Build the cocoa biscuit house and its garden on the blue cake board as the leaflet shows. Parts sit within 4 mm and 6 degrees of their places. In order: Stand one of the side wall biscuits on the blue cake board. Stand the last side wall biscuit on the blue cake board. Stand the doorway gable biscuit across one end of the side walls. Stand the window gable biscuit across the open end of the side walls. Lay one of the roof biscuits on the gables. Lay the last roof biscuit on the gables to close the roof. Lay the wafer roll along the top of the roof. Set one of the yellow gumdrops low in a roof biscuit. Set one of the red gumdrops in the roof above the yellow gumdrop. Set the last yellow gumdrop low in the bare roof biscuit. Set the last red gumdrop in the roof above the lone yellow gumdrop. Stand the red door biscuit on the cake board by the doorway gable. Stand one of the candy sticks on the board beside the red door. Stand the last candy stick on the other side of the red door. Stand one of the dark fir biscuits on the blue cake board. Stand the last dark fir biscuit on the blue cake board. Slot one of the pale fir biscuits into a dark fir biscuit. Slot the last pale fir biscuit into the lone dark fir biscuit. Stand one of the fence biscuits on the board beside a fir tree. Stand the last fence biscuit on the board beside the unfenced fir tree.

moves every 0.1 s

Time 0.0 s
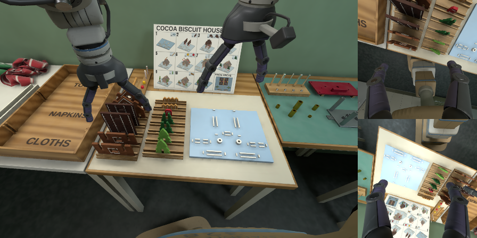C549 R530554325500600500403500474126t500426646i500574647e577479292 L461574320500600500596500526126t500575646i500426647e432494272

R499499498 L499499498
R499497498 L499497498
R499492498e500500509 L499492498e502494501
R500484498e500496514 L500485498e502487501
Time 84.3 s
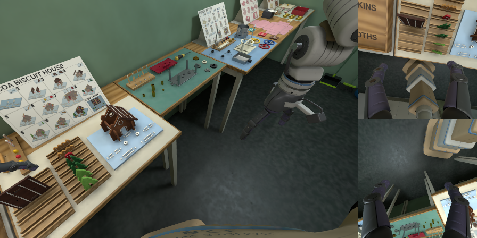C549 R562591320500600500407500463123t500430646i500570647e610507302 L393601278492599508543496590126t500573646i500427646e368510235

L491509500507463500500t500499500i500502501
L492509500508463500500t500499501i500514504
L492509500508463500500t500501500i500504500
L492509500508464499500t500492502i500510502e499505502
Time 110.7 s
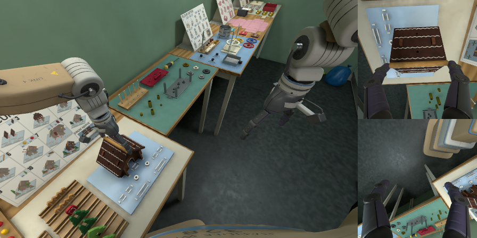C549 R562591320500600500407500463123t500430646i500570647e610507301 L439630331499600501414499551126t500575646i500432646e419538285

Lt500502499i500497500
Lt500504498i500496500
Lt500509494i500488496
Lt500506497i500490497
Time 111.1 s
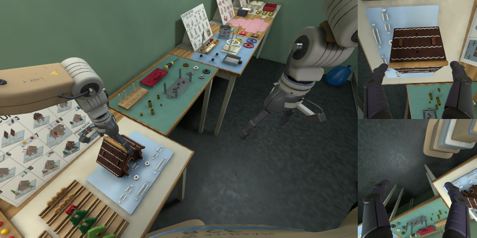C549 R562591320500600500407500463123t500430646i500570647e610507302 L439630331499600501414499551126t500582642i500423644e419538285

Lt500501499i500494498
hold
hold
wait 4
L499487497
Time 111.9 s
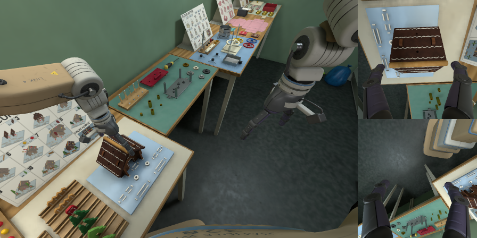C549 R562591320500600500407500463123t500430646i500570647e610507301 L439630331499600501414499551126t500581642i500420643e419538285

L499476496
L497477490
L496483486
L498488494
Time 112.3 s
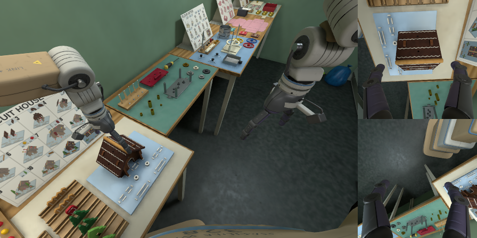C549 R562591320500600500407500463123t500430646i500570647e610507301 L439622328499600501414498551126t500581642i500420643e414532284

L501488505
L502485507
L502482504e512488501
L500486500e507489500
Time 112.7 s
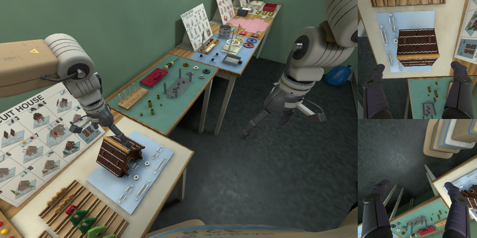C549 R562591320500600500407500463123t500430646i500570647e610507301 L440616331499600501414499551126t500581642i500420643e417528284

hold
hold
hold
hold
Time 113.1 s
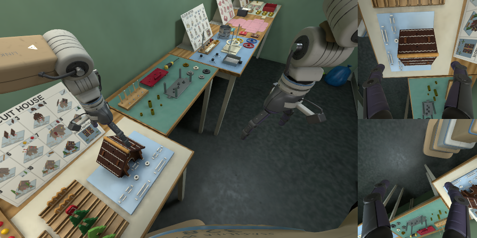C549 R562591320500600500407500463123t500430646i500570647e610507302 L439615331499600501414499551126t500581642i500420643e417527284

Lt500499501i500501501
Lt500497502i500503502
Lt500495503i500505503
Lt500495503i500506503
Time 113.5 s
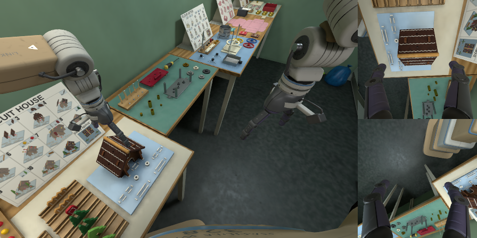C549 R562591320500600500407500463123t500430646i500570647e610507302 L439615331499600501414499551126t500577645i500423645e417527284

Li500504502
hold
hold
hold
L489502492t500494500i500506500
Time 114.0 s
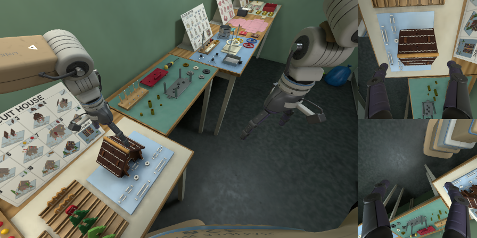C549 R562591320500600500407500463123t500430646i500570647e610507301 L439615331499600501414499551126t500575646i500426647e417527284

L477506486500499500500t500488500i500512500
L464509479500496500500i500511500
L455511474501493500500t500491499i500510499
L449512470502488500500t500493500i500511500
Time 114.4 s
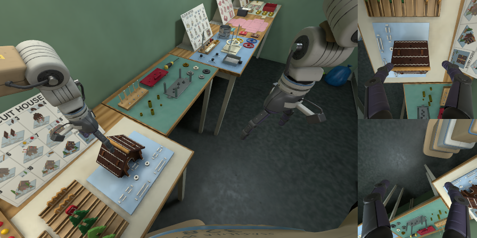C549 R562591320500600500407500463123t500430646i500570647e610507301 L426619324499600501411498546106t500562646i500439647e402528279

L446512468503484501500t500494500i500511500
L446512467503482501500t500494500i500512500e453507468
L448512468503482501500t500494500i500511498e460506467
L448512469503482500500t500493500i500511493e462507463
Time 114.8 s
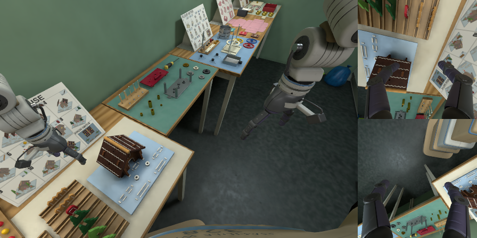C549 R562591320500600500407500463123t500430646i500570647e610508302 L407624313497600505404496526086t500554646i500452647e381531265

L447512469503482500500t500492500i500512487e466509461
L447512469504482500500t500492498i500512487e470509459
L447512469504481500500t500492494i500511491e474508459
L448512469504481500500t500492491i500510496e479509460
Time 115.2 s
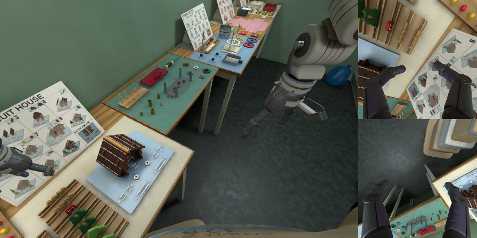C549 R562590320500600500407500463123t500430646i500570647e610507302 L382629298495599510400496495056t500543644i500470632e368534247

L448513470504482500500t500490488i500509498
L447515469504482500500t500489489
L449514470504482499500t500491494
L449517470504482499500t500494497i500501500
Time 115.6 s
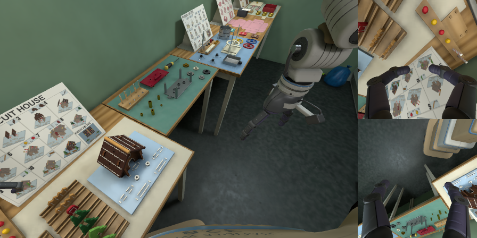C549 R562591320500600500407500463123t500430646i500570647e610508302 L359637286493599514405498469035t500529631i500478630e361540230

L451520471504484499500t500495499
L455524474504488500500t500495500
L462526479503492500500t500496500
L476524488
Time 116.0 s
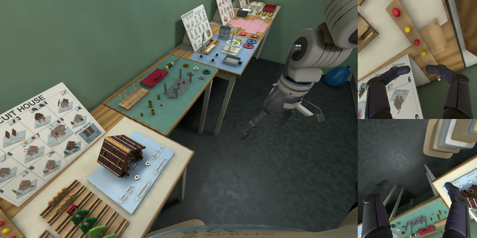C549 R562591320500600500407500463123t500430646i500570647e611508303 L340648276492598517412501452028t500523630i500478630e361544223

L489519495501499501500
L497510499
hold
L502499500
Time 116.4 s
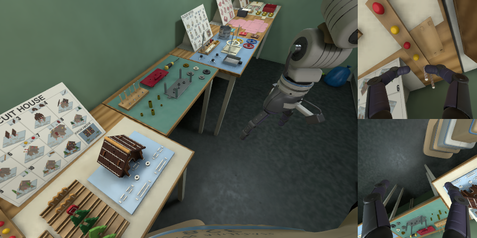C549 R562591320500600500407500463123t500430646i500570647e611508302 L336653274491598517413501451028t500523630i500478630e361547224

hold
L502500500
L503507501
L504515502500499501500
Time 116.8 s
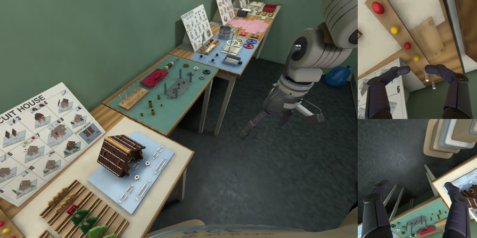C549 R562591320500600500407500463123t500430646i500570647e610508302 L337655275491598518413501451028t500523630i500478630e361548225

L503520502
L501520502
L500516501
L501511500
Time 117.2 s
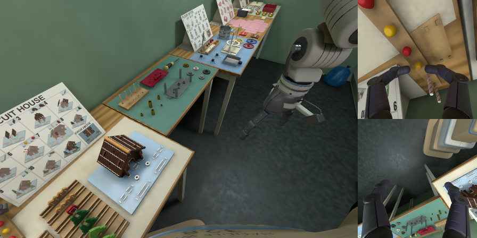C549 R562591320500600500407500463123t500430646i500570647e610508302 L337664276491598517413500450028t500523630i500478630e363554230

L501505500
hold
hold
hold
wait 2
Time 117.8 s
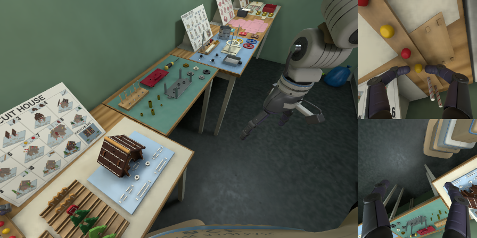C549 R562591320500600500407500463123t500430646i500570647e610508302 L337665276490598517413500450028t500523630i500478630e364555231

L503498500
hold
L502497500
hold
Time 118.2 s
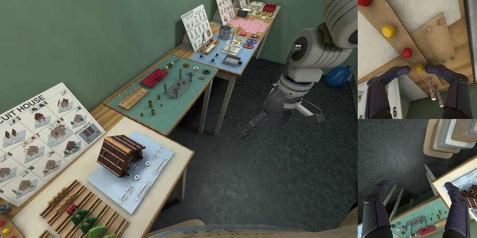C549 R562591320500600500407500463123t500430646i500570647e610508302 L337665276490598517413500450028t500523630i500478630e364555231

hold
Lt500498500i500503500
Lt500496500i500505500
Li500505500
Lt500497500i500505500
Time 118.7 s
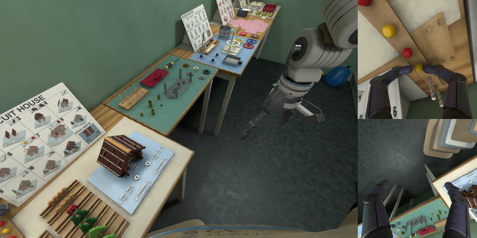C549 R562591320500600500407500463123t500430646i500570647e610508302 L337665276490598517413500450020t500519630i500482630e364555231

Lt500497500i500505500
Lt500497500i500505500
Lt500497500i500505500
Lt500501500i500501500
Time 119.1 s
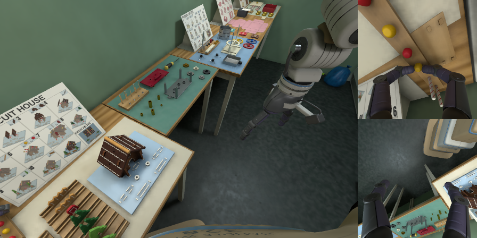C549 R562591320500600500407500463123t500430646i500570647e610508302 L337665276490598517413500450013t500516630i500487631e364555231

Lt500499499i500503498
L501499499t500497498i500505497
Li500505497
Lt500496498i500506497
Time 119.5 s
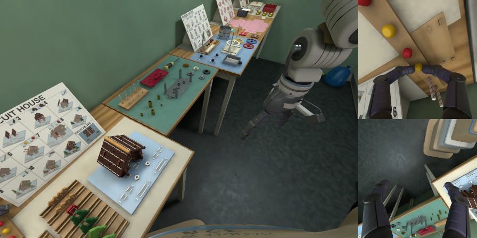C549 R562591320500600500407500463123t500430646i500570647e610508302 L337665276490598517413500450012t500516629i500488630e364555231

L501497499i500506498
L502489499e498490499
L503478500
L514469505502499499500t500496498
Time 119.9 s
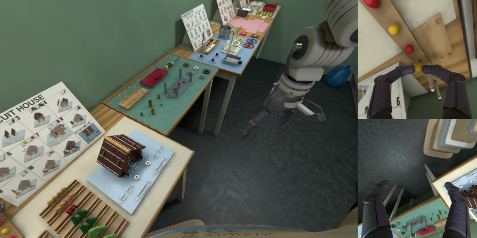C549 R562591320500600500407500463123t500430646i500570647e611507302 L338659276490598518413500450011t500516629i500488630e362551229

L529467511503497498500
L542469515506494496500
L549474518510492493500
L555478520512491491500
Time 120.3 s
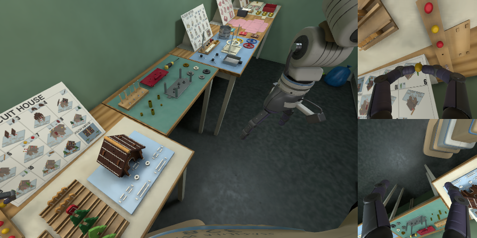C549 R562591320500600500407500463123t500430646i500570647e610507302 L356647284495596528419512443011t500516629i500488631e360545222

L556482520513490490500
L556486520513490489500
L556488520513490488500e500501502
L557490520513490488500
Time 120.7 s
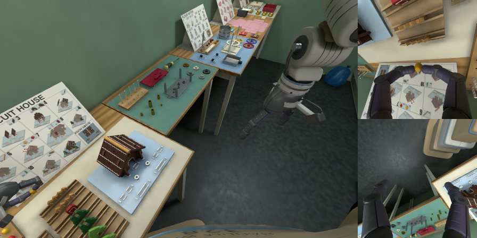C549 R562591320500600500407500463123t500430646i500570647e610507302 L380642293503589545431535436011t500516629i500488631e360545219

L557492521512490488500
L558494520512491487500
L557495520512492486500
L558497521512492486500
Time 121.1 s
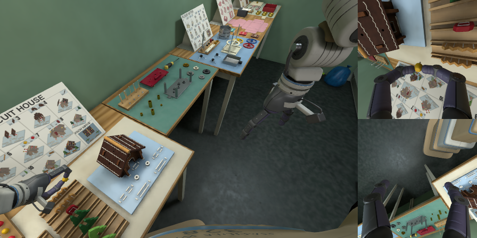C549 R562591320500600500407500463123t500430646i500570647e610507302 L404639303512579560449556435011t500516629i500488631e361551225

L557500521511492486500e512525529
L554503521509494489500
L549506521507496492500
L536508518504498495500
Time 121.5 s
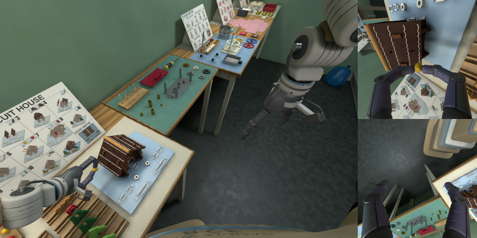C549 R562591320500600500407500463123t500430646i500570647e610507302 L423640311517571569462569438011t500516629i500488631e367561238

L524509513t500496499i500507496
L512506507
L504502502501500500500
L500499499
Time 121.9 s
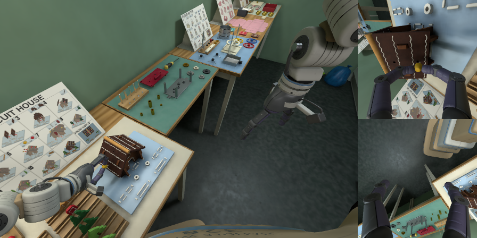C549 R562591320500600500407500463123t500430646i500570647e610507302 L430643315518569570464571439011t500516630i500488630e371566243

hold
hold
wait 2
L499500499
hold
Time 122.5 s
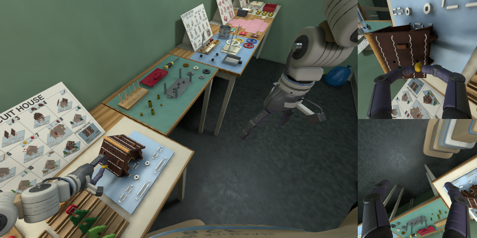C549 R562591320500600500407500463123t500430646i500570647e610507302 L429643315518569570464571439011t500516630i500488630e371566243

hold
hold
L500498499505502497500
L500498499509503494500
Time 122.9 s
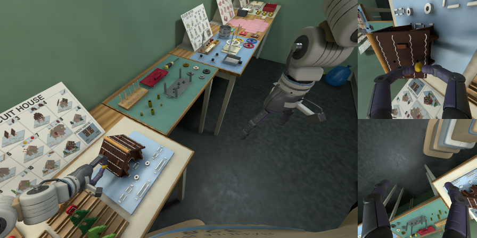C549 R562591320500600500407500463123t500430646i500570647e610507302 L429643315521566572465574443011t500516630i500488630e371567241

L499498499511503493500
L499497499511503494500
L499497499507502497500
L500498499503501499500
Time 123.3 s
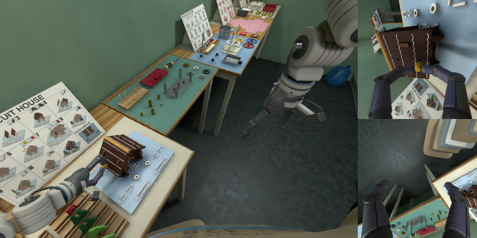C549 R562591320500600500407500463123t500430646i500570647e610507302 L429643316527555579468582453011t500516630i500488630e371570237

hold
hold
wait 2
L501499500
L502500501499499501500
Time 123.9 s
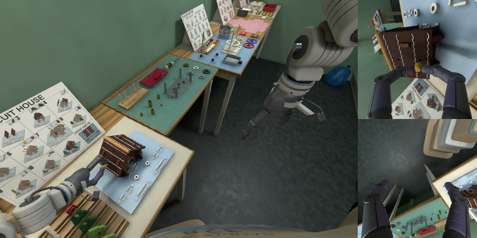C549 R562591320500600500407500463123t500430646i500570647e610507302 L429643316527555579468582453011t500516630i500488630e371570237

L502501501499498501500
L502501501
L501501501
L501500501
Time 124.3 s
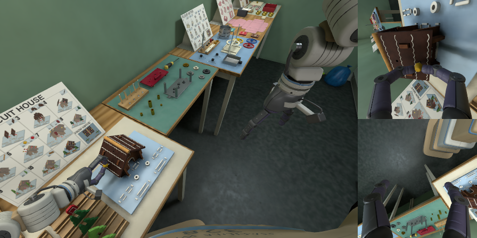C549 R562591320500600500407500463123t500430646i500570647e610507302 L430644317526556579469582452011t500516630i500488630e372571238

L501501501
L502501501
L502502501
L502502502500500501500
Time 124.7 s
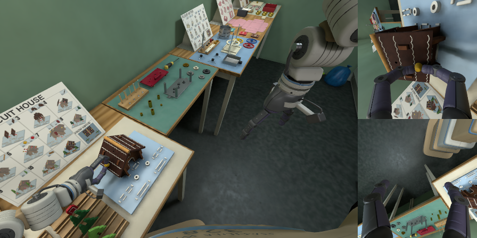C549 R562591320500600500407500463123t500430646i500570647e610507302 L430645318526556579468582452011t500516630i500488630e373572239

L502502502e503500508
L502503502
L502502502
L500498498
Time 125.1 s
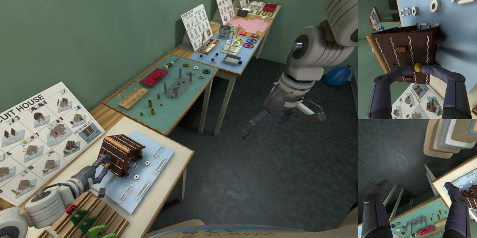C549 R562590320500600500407500463123t500430646i500570647e610507302 L431646319525556579468582452010t500515629i500488630e374572241

hold
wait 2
L500499499
hold
Lt500497499i500505497
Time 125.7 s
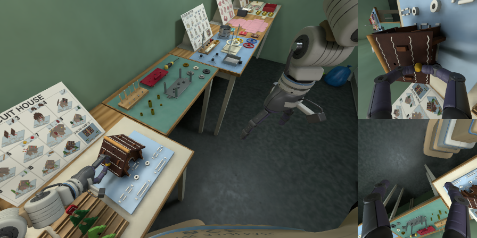C549 R562591320500600500407500463123t500430646i500570647e610507302 L431645319525556579468582452011t500516630i500488630e373572241

Lt500499500i500502499
Lt500501500i500499500
Lt500503500i500497500
Lt500505500i500495500
Lt500509501i500491499
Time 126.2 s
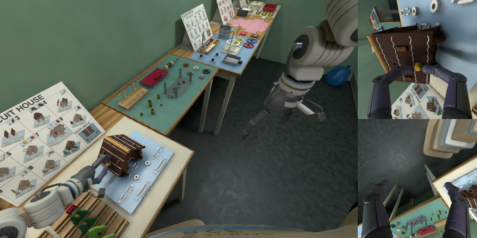C549 R562591320500600500407500463123t500430646i500570647e610507302 L431645319525556579468582452015t500518630i500486631e373572241

Lt500508502i500493500
Lt500507501
hold
hold
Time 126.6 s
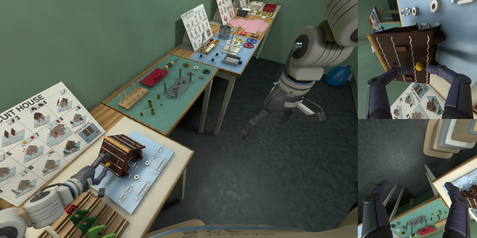C549 R562591320500600500407500463123t500430646i500570647e610507302 L431645319525556579468581452030t500525630i500479631e373572241

L500499499
L498494496
L497487493t500501501
L500485497t500496500
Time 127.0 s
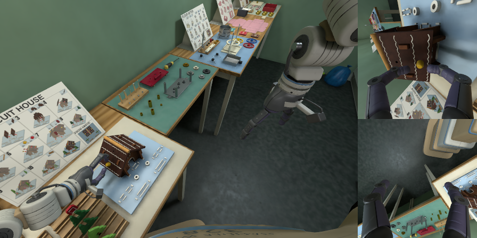C549 R562591320500600500407500463123t500430646i500570647e610507302 L430643317525557579468581452032t500527631i500479631e372570239

L504488503
L506493506t500496499
L504497505t500498500
Lt500499500
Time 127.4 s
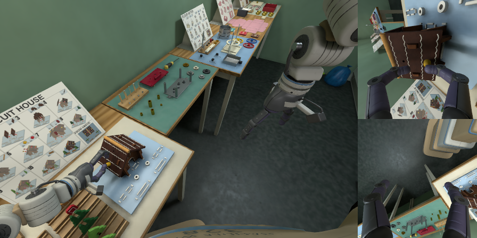C549 R562591320500600500407500463123t500430646i500570647e610507302 L431640319525556579468581452027t500522629i500479631e372569240

L501499501
hold
L501499500
L500498499
L497492494
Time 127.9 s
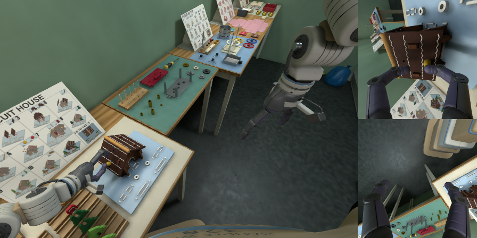C549 R562591320500600500407500463123t500430646i500570647e610507302 L431640319525557579468581452027t500522630i500479631e372569240

L491486486t500501501
L478484477499501502500
L466485470497502504500
L457489468494503509500
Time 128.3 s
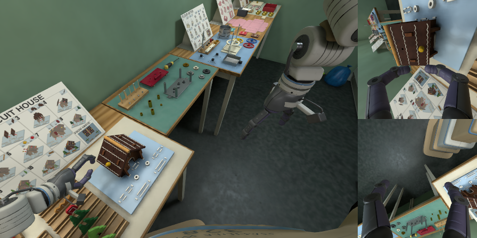C549 R562591320500600500407500463123t500430646i500570647e610507302 L421634309524560576463578450027t500522630i500479631e365562231

L451494467490504513500e483463466
L449498468488506515500e488465469
L449499470487507516500
L448501470486508516500
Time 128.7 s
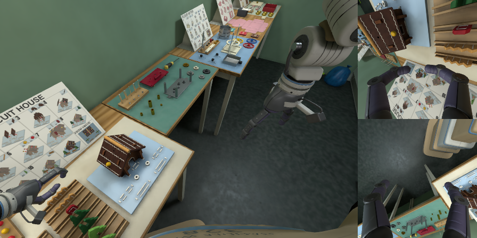C549 R562591320500600500407500463123t500430646i500570647e610507302 L399634296515576564443559443027t500523630i500478631e360549216

L447503470485508516500
L448506471484508515500
L448508473484509514500
L447510473484509514500
